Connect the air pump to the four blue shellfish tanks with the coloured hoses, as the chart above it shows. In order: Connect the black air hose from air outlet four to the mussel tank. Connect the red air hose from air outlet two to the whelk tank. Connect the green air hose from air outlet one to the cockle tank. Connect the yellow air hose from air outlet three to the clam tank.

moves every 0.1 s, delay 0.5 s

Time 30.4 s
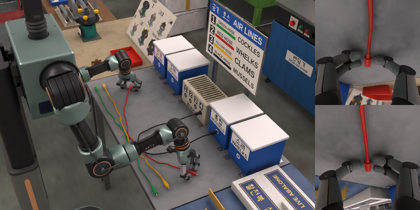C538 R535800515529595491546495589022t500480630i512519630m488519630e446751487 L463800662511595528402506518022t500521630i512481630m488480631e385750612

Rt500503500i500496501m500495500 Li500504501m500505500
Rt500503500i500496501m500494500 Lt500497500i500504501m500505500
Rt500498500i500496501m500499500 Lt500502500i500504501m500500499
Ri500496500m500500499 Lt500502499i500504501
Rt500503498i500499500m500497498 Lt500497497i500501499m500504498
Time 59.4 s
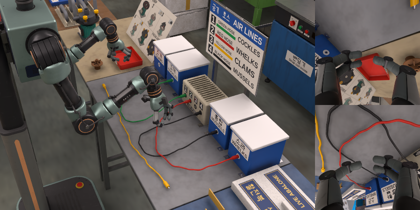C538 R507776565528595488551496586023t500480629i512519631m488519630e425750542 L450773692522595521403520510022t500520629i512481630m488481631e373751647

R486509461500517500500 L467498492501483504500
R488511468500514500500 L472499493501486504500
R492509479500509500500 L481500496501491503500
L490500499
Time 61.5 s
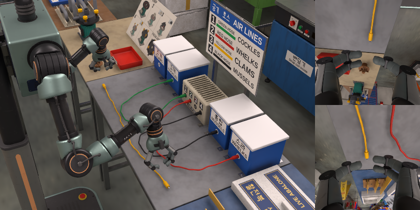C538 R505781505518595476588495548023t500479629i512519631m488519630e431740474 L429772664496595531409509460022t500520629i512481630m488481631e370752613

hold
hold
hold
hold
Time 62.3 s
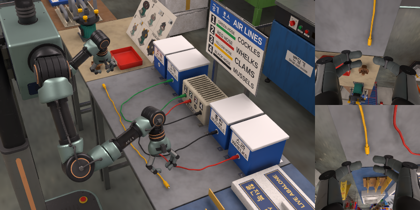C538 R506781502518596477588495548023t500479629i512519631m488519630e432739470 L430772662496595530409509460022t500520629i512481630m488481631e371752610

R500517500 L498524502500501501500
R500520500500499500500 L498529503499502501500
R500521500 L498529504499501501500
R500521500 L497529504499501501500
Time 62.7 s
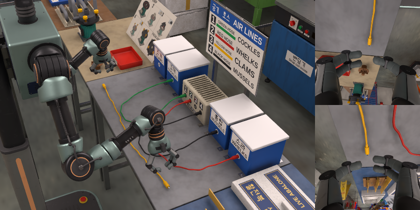C538 R506781503518595476588495548023t500479629i512519631m488519630e432739470 L430772662496595530409509460022t500520629i512481630m488481631e371752610

R500521499 L497529503
R501519498 L498529503500501500500
R501517497 L498526504500501500500
R500513497 L497520504
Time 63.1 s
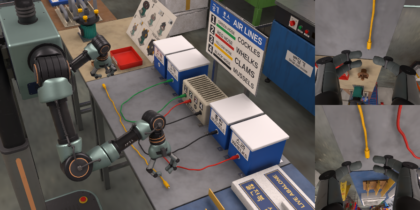C538 R506787502518596477588495548023t500480629i512519631m488519630e430741473 L430781663495595530408507461022t500520629i512481630m488481631e367753611

R500509497 L497514504
hold
Ri500501501
hold
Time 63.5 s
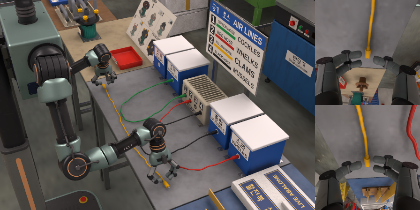C538 R507796502518596477587495548023t500480629i512519631m488519630e427744476 L429793664494595529408506462022t500520629i512481630m488481631e363753613

hold
Ri500502502 Li500500501
hold
L500500499
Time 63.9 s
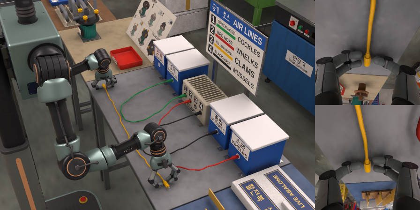C538 R507800501518596477587495548022t500479629i512518630m488519630e427744477 L429800666494596529407505463022t500520629i512481630m488481631e361753615

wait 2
Ri500503502
hold
Rt500503500i500499502m500497500 Lt500497500i500503501m500503500
Rt500505500i500496501m500495500 Lt500495500i500505500m500505500
hold
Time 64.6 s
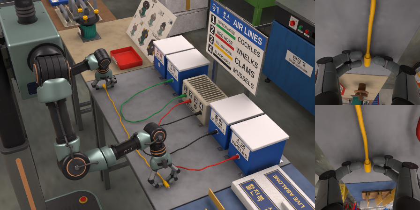C538 R507800501518596477587495548022t500480629i512518630m488519630e427744477 L429800666494596529407506462022t500520629i512481630m488481631e361753615

R498500499500500500500t500504500i500496501m500495500 Lt500496500i500505500m500505500
Rt500503500i500496501m500495500 Lt500497500i500504500m500505500
Rt500503500i500496501m500495500 Lt500497500i500504501m500505500
Rt500501500i500496501m500500501 Lt500502500i500504501m500500499
Rt500498500i500496501m500501500 Lt500501500i500499501m500501500
Rt500501499i500499500m500498499 Lt500495496i500503498m500505497
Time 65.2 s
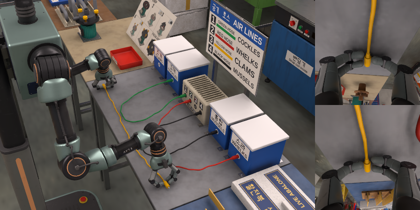C538 R508800501519596477587495548014t500484629i512515630m488515630e427744477 L429800666494596529407506462013t500516629i512485630m488485631e361753615

R499501500t500508495i500495497m500492496 Lt500488493i500507496m500510495
Rt500515491i500492495m500488494 Lt500484490i500511494m500513493
Rt500516490i500489494m500486493 Li500512493m500514492
Rm500486492 Lt500487492i500509495m500512494
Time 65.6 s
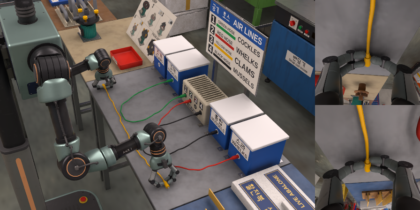C538 R507800501519596477587495549010t500486630i512512630m488513631e427744476 L429800665494596529407506463010t500515630i512489630m488488631e361753615

R499496500i500489494 L500496500t500489494i500508496m500511495
R499491500t500516490m500485492 L500491501
R501479504500497500500t500515491i500490495m500486493 L504479503500503500500
R504467509500493500500t500511493i500492496m500489494 L508468505500508500500
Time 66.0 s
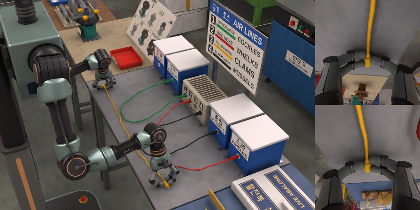C538 R507800501519596477587495549008t500486629i512510629m488512630e427744476 L429800665494596529407506463007t500514629i512490630m488488630e361753615

R510461519500488500500t500512493i500492496m500488494 L515463509500513500500
R516461528500483500500 L521465513500517500500
R521474537500481500500 L526476515500519500500
R523486543500480500500 L527486516500520500500
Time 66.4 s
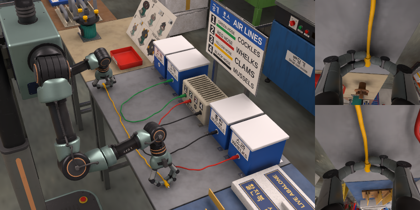C538 R507798501518596477587495549007t500487629i512509629m488512631e427744476 L429798666494596529407505463007t500514629i512490630m488488631e361753615

R521493547500480500500 L527493516500521500500
R517494548500480500500 L526495515500520500500
R513495550500480499500 L526495515500520500500
R509495550500480499500 L526495516500520500500
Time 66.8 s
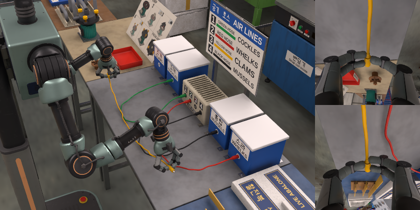C538 R513783510523596481576495565007t500487630i512510630m488512631e433744478 L437783669500595530402506482007t500514629i512490630m488488631e367753620

R506495552500480500500 L527495517500521500500
R503495552500480500500 L527495517499520499500
R502495552500479499500 L527495517499520499500
R502495550500479499500 L526496517500520500500t500488493i500509495
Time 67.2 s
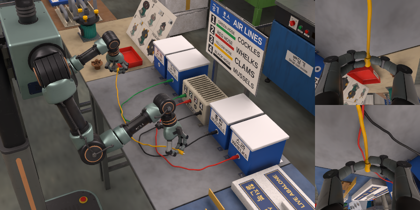C538 R522781530527596489555495584007t500487630i512510630m488512631e438748499 L449781676508595529401505511007t500514629i512490630m488488631e375752628

R506495550500479500500 L526496516500521500500
R510497549500480500500 L527496516500521499500
R514498549501480500500 L528497517500520499500t500486491i500510494m500513493
R515498549501480500500t500513492i500491495m500487493 L528498516500520500500t500487492i500509495m500512494
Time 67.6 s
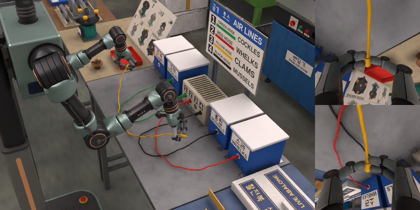C538 R524779551529596496529495596007t500487630i512510630m488512631e439748520 L460779683516596525408505539007t500514629i512490630m488488631e381749637

R514498549501480500500t500514491i500490495m500486493 L527498515500520500500t500486491i500511494m500514493
R511499550500480499500t500516489i500488493m500485491 L527500515500520499500t500484490i500512493m500515492
R507508547500481499500m500484491 L525508512500520499500t500483489i500513492m500516491
R503517542501482500500i500488493 L523516507501519499500
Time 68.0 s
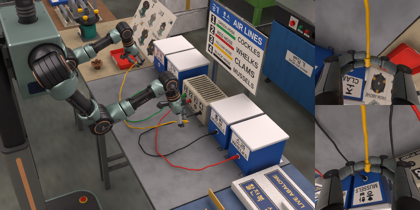C538 R528778572529596505499495600007t500487630i512510630m488512631e441744535 L472778690522596519423505564007t500513629i512490630m488488631e389745645

R500523528501486500500 L517521501501514500500
R498523516501491500500 L512522497500509500500
R497515505 L505514496500504500500
Ri500489494
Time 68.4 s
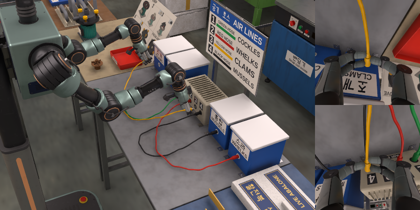C538 R533778594526596513471495596007t500487630i512509630m488512631e448736546 L484779697526596511445505583007t500513630i512490630m488488631e398738652

Rt500512492i500492495m500488493 Lt500484489i500512493m500515491
R499499499 Lt500488492i500509495m500513493
R500499499500499500500 L499499499
R500499499
